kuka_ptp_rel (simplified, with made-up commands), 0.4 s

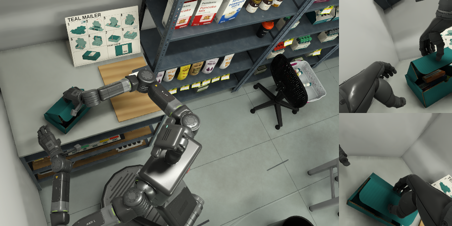R joints 84 18 -75 89 45 -87 67, 576 -20 1018, 6 0 -100, 100 -2 6, 39, tips 15 20 124, 21 73 125, 4 74 125, -12 71 122, -27 72 109. L joints 62 60 -70 114 22 -31 79, 546 156 995, 41 -47 -78, -86 9 -50, 73, tips 15 -3 124, 21 -90 125, 4 -90 126, -13 -91 122, -27 -91 108. Torso joints 303. Base. Camera 29 537 2620, 6 -46 -88, -82 -53 22

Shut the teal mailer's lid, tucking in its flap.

R: PTP_REL {A1 -0.06, A2 0.00, A3 -0.03, A4 -0.02, A5 -0.04, A6 0.05, A7 0.01}
R: GRIP(24.0)
R: SET_middle({middle_x -1.4, middle_y 1.2, middle_z 0.4})
L: PTP_REL {A1 21.39, A2 -4.20, A3 -19.14, A4 -10.55, A5 41.21, A6 1.91, A7 -33.78}
L: GRIP(72.9)
